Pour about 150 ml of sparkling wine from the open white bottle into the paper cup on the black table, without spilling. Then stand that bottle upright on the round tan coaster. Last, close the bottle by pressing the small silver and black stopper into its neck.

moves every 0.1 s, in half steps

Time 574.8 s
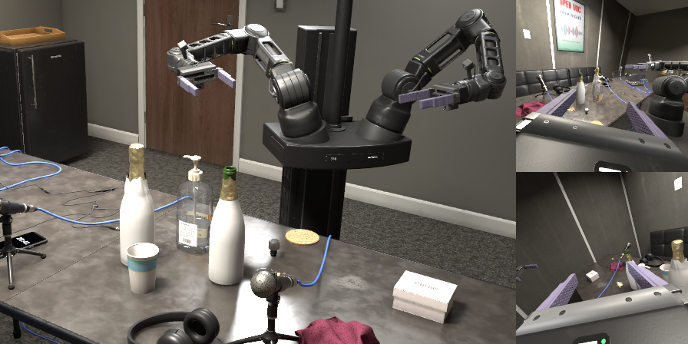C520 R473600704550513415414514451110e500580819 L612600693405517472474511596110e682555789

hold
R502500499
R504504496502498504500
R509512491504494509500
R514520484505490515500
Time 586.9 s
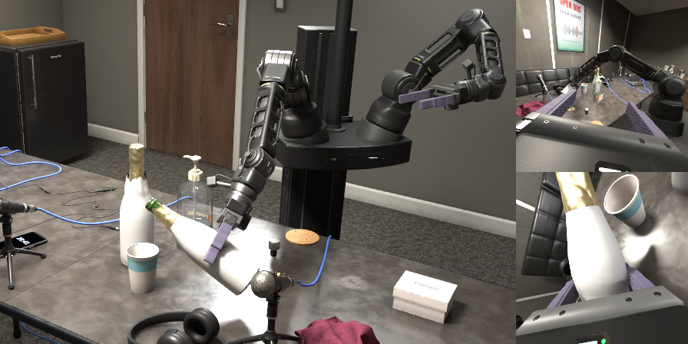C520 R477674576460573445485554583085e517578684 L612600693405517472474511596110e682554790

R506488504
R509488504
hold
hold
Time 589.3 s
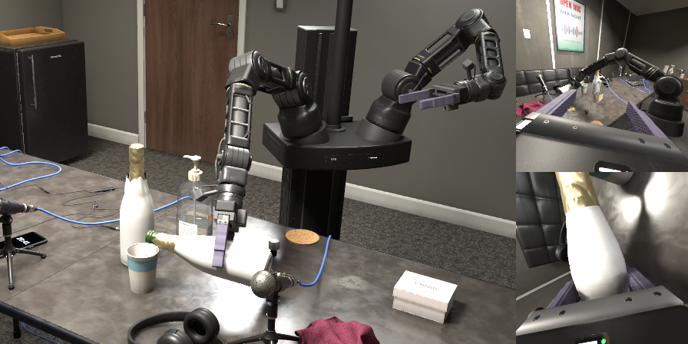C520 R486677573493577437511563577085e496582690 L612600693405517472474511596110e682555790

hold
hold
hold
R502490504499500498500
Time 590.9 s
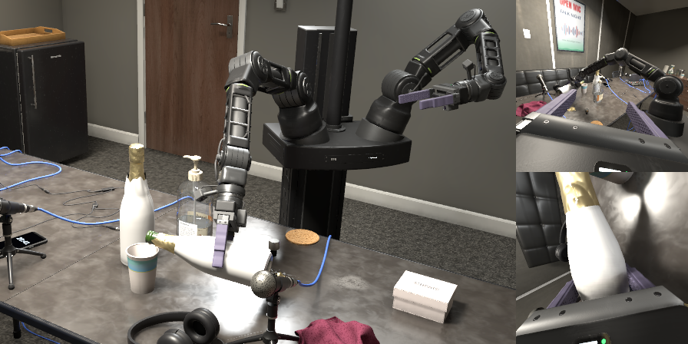C520 R486677573493577437511563577085e496582690 L612600693405517472474511596110e682554790

hold
hold
hold
hold
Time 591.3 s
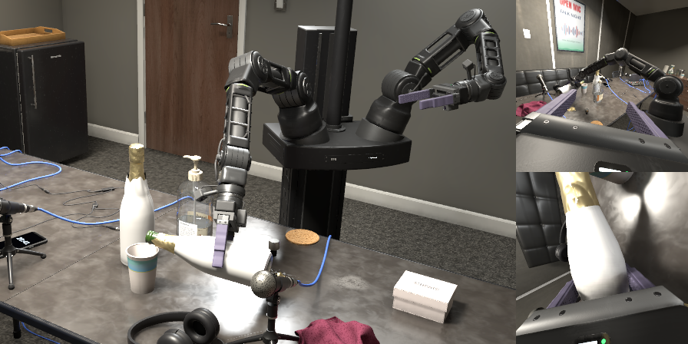C520 R486677573493577437511563577085e496582690 L612600693405517472474511596110e682554790

hold
R503484505498500496500
R504482504
R504480503497502495500
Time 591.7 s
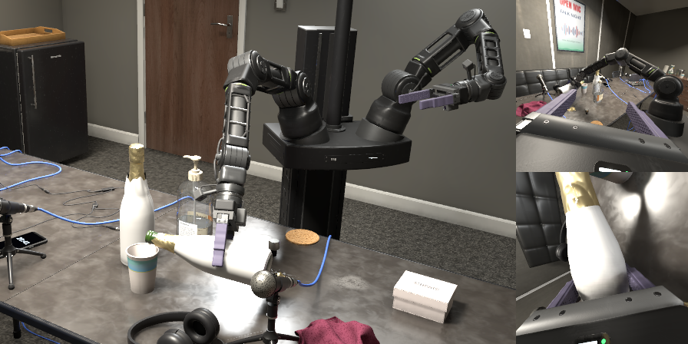C520 R486676573494577437512563576085e495582691 L612600693405517472474511596110e682554790

R505480502
R502484504496500497500
hold
hold
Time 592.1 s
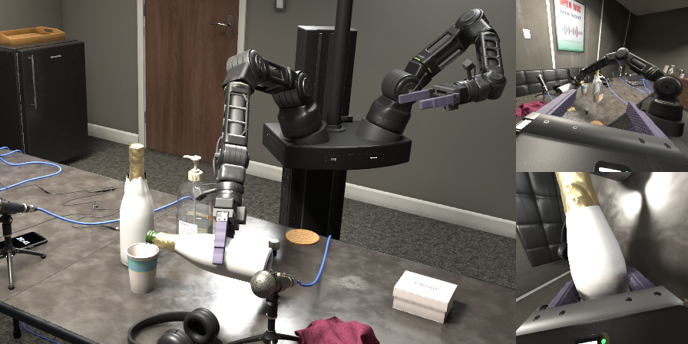C520 R486675573495576435514564575085e494582691 L612600693405517472474511596110e682555790

hold
R503488505
hold
hold
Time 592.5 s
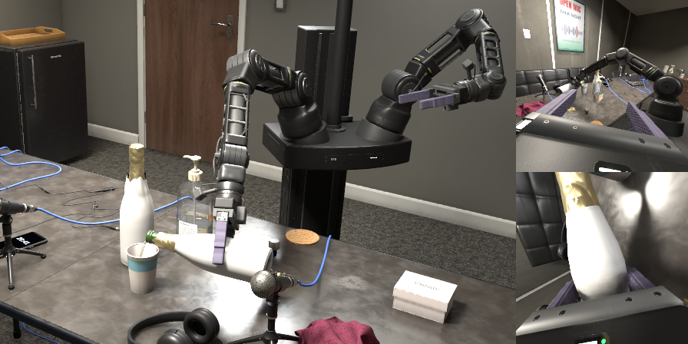C520 R486675573495576435514565575085e494581691 L612600693405517472474511596110e682554790

hold
hold
hold
hold
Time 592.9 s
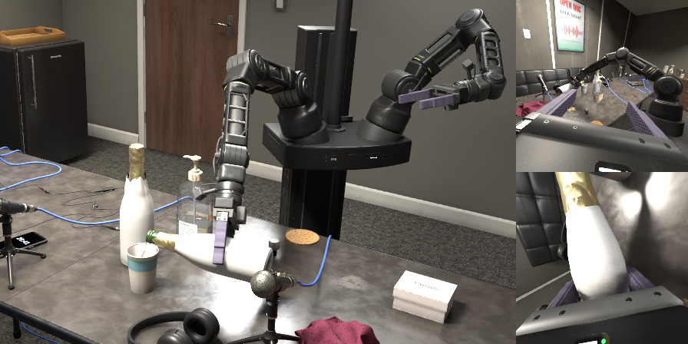C520 R486675573495576435514565575085e494581691 L612600693405517472474511596110e682554790

hold
hold
hold
hold
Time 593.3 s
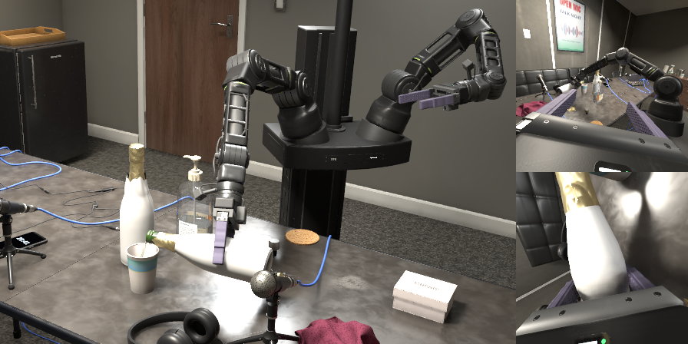C520 R486675573495576435514565575085e494581691 L612600693405517472474511596110e682554790

hold
hold
hold
hold
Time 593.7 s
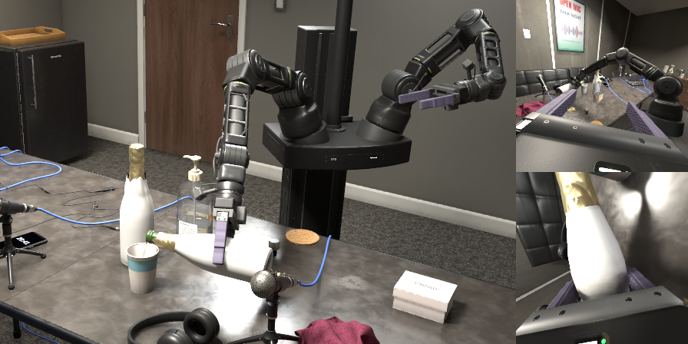C520 R486675573495576435514565575085e494581691 L612600693405517472474511596110e682554790

hold
hold
hold
hold
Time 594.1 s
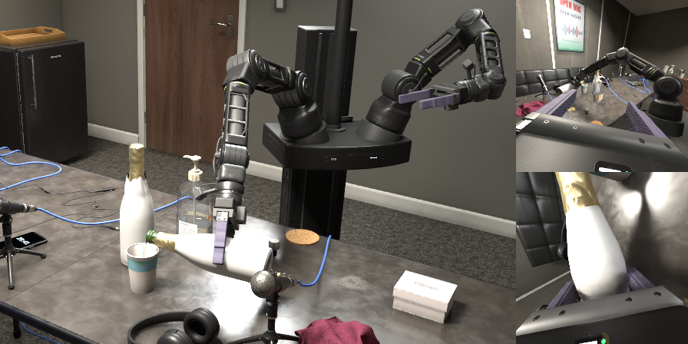C520 R486675573495576435514565575085e494581691 L612600693405517472474511596110e682554790

hold
hold
R502486504501500497500
R502484504500500496500
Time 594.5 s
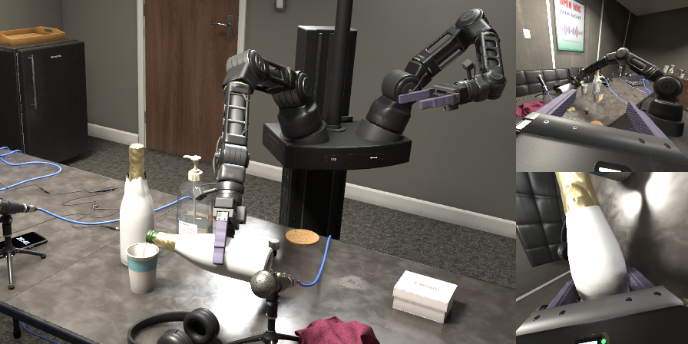C520 R486675573496577436514564576085e494582691 L612600693405517472474511596110e682554790

R502484504
R504484503498500496500
hold
hold
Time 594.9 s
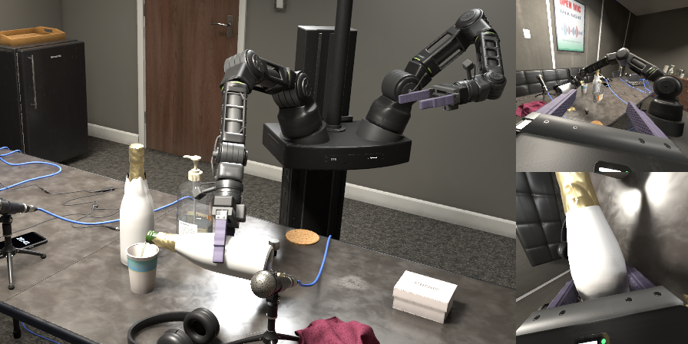C520 R487674573497576436515564575085e493582692 L612600693405517472474511596110e682554790

hold
hold
hold
hold
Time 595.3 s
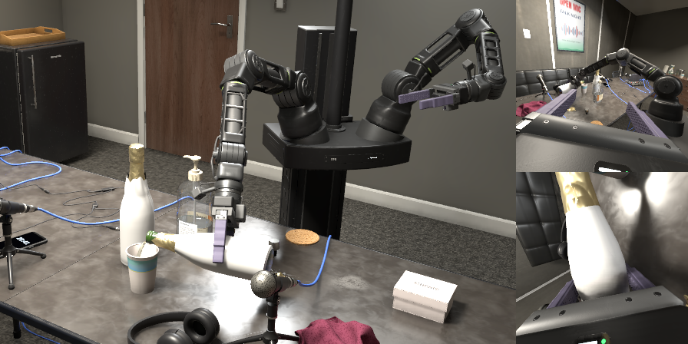C520 R487674573497576436515564575085e493582692 L612600693405517472474511596110e682554790

hold
hold
hold
hold
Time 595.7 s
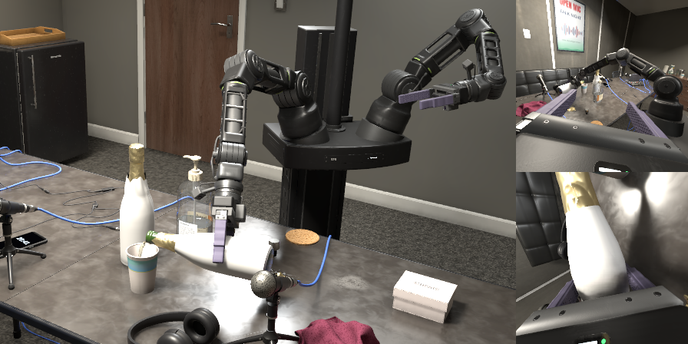C520 R487674573497576436515564575085e493582692 L612600693405517472474511596110e682554790

hold
hold
hold
hold
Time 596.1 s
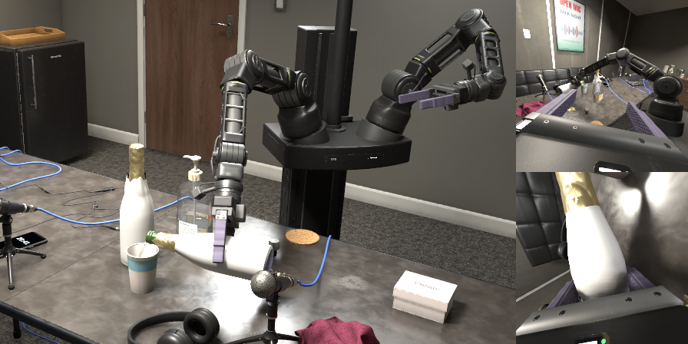C520 R487674573497576436515564575085e493582692 L612600693405517472474511596110e682554790

hold
hold
hold
hold
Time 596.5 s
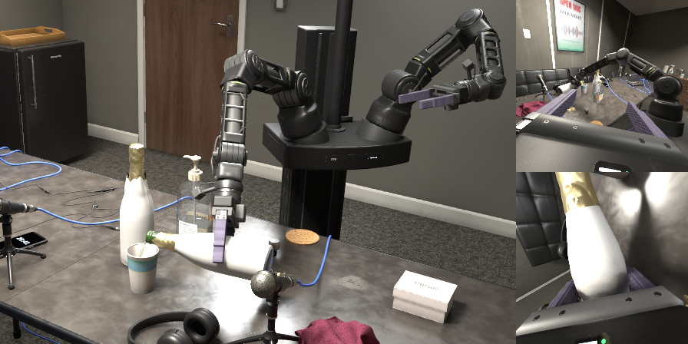C520 R487674573497576436515564575085e493582692 L612600693405517472474511596110e682554790

hold
hold
hold
hold
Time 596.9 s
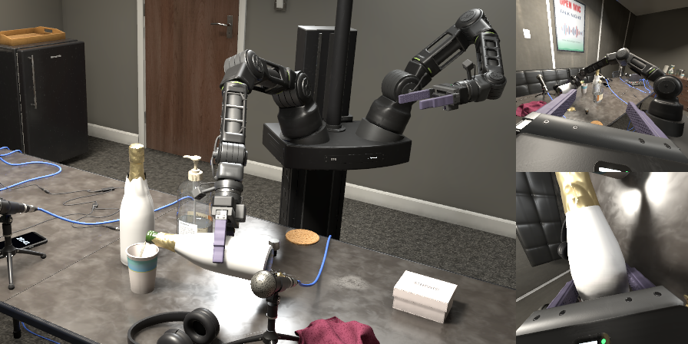C520 R487674573497576436515564575085e493582692 L612600693405517472474511596110e682554790

hold
hold
R501484506498500496500
R501482506
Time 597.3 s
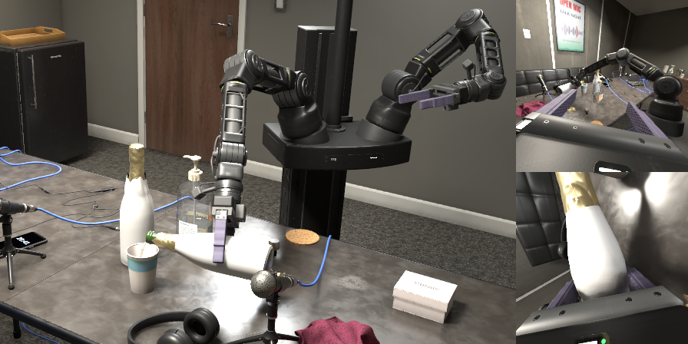C520 R487674573498576435516564575085e492582692 L612600693405517472474511596110e682555790

R500484504498498496500
hold
R500490504
hold
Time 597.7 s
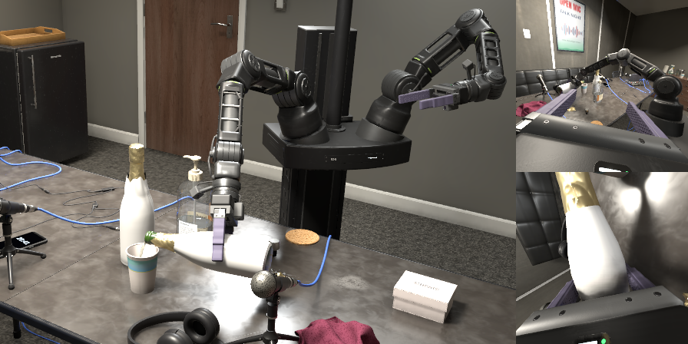C520 R486673573500576435516564575085e491582693 L612600693405517472474511596110e682555790

hold
hold
hold
hold
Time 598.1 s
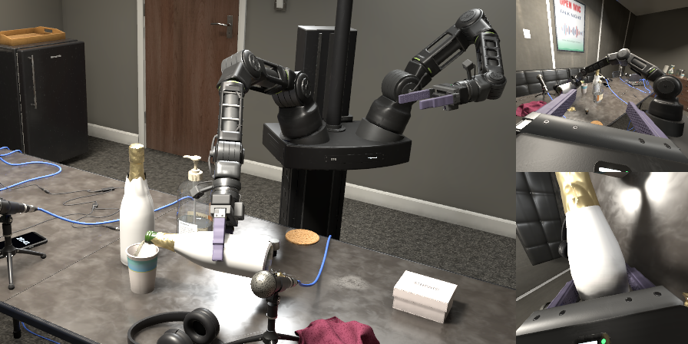C520 R486673573500576435516564575085e491582693 L612600693405517472474511596110e682555790

hold
hold
hold
hold
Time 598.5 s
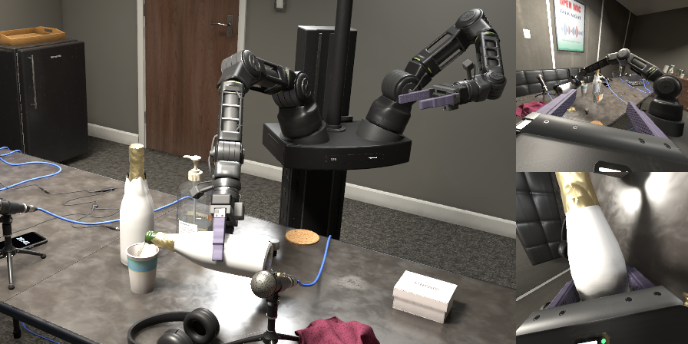C520 R486673573500576435516564575085e491582693 L612600693405517472474511596110e682555790

R503496505500500504500
R501504506503502510500
R500516504504502516500
R496522506505500522500
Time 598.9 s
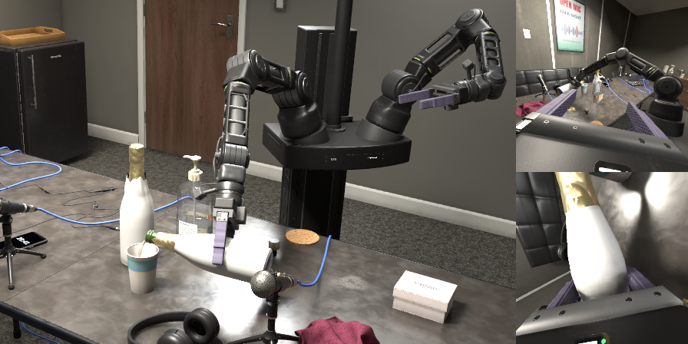C520 R486676573493577436512564576085e496582690 L612600693405517472474511596110e682554790

R493514508506500526500
R490496507507500528500
R487480509508500530500
R483472511505500529500
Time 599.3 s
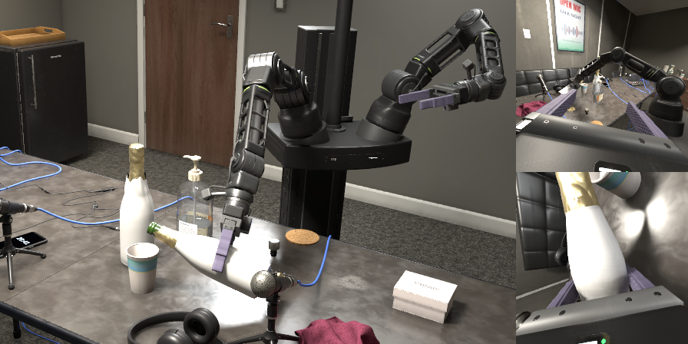C520 R484679574477577441498560580085e509580685 L612600693405517472474511596110e682554790

R480466510505500529500
R479470511506502526500
R482474509505502520500
R487480509502500513500
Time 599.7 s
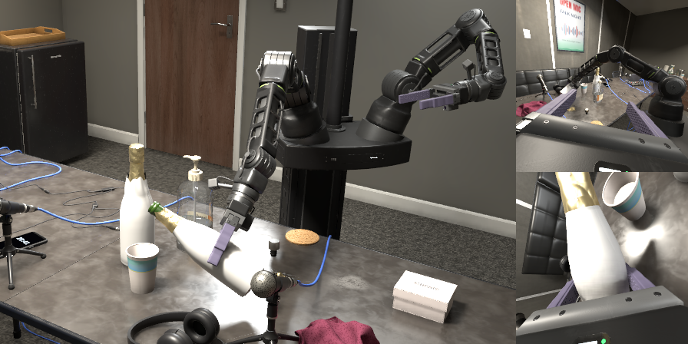C520 R480675575462574445487555582085e517579684 L612600693405517472474511596110e682554790

R494484505501500506500
hold
R502490504499500498500
hold
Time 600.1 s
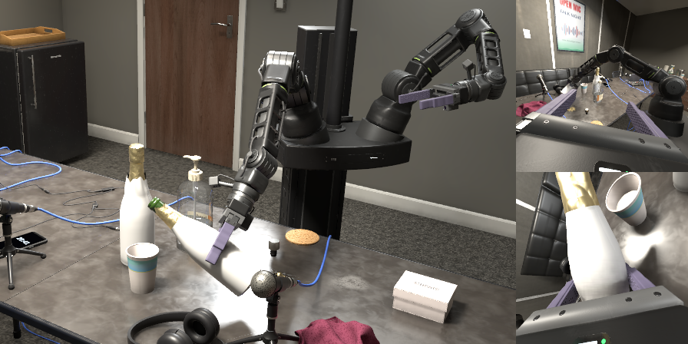C520 R479674575460573445485554583085e518579684 L612600693405517472474511596110e682554790

hold
hold
hold
hold
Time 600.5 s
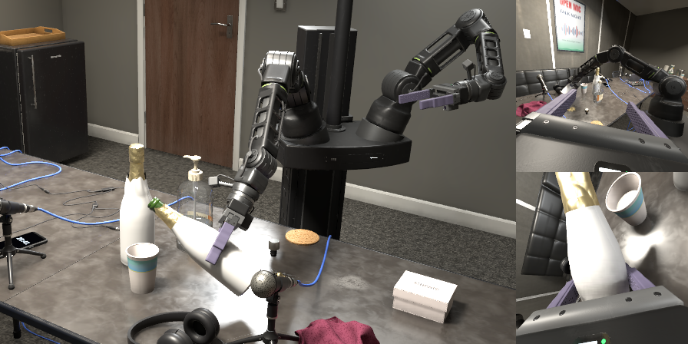C520 R479674575460573445485554583085e518579684 L612600693405517472474511596110e682554790

hold
hold
hold
hold
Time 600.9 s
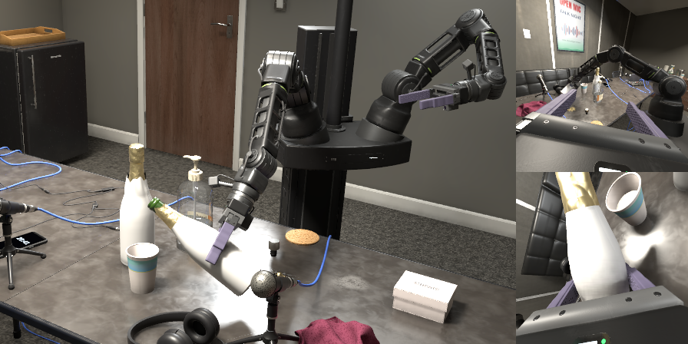C520 R479674575460573445485554583085e518579684 L612600693405517472474511596110e682554790

hold
hold
hold
hold
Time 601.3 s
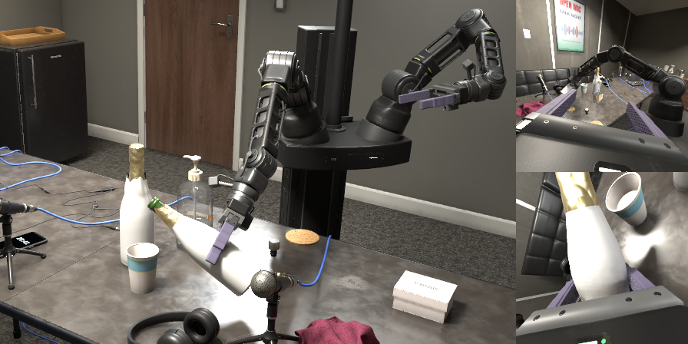C520 R479674575460573445485554583085e518579684 L612600693405517472474511596110e682554790

hold
hold
hold
hold
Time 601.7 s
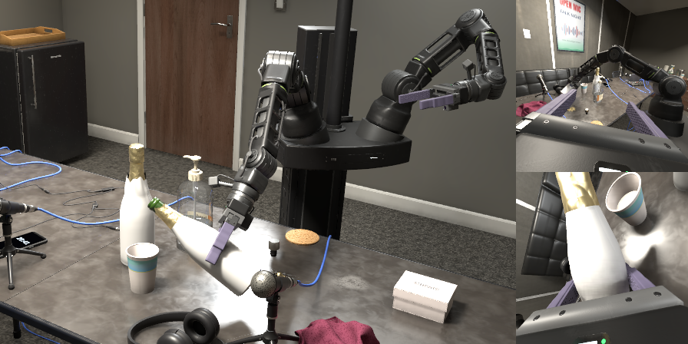C520 R479674575460573445485554583085e518579684 L612600693405517472474511596110e682554790

hold
R506484513
R513478522
R524468539499498503500
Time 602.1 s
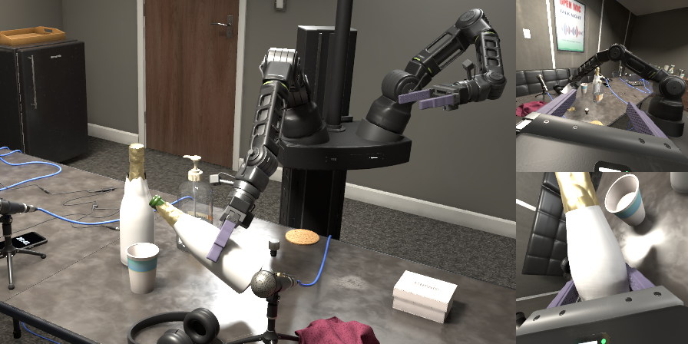C520 R479672577460573445485555583085e519576685 L612600693405517472474511596110e682554790

R536462554501498506500
R544454570503496514500
R548450581503494523500
R550448587503492528500e599446546
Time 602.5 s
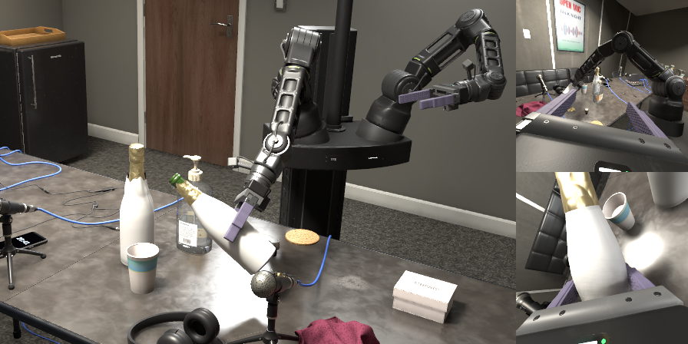C520 R488664590454569443476552582085e536562692 L612600693405517472474511596110e682555789

R549450589502492530500e584454552
R548454592502492530500e565458554
R549458594502492530500e550462555
R551462593503492532500e545470554
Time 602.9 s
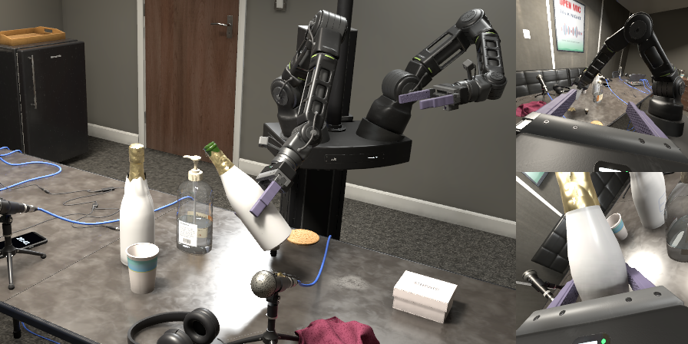C520 R500655609444558441459543580084e551552705 L612600693405517472474511596110e682554789

R551468593503492532500e547480553
R553474592502490530500e547488550
R554482594503490532500e553496547
R554492594503490532500
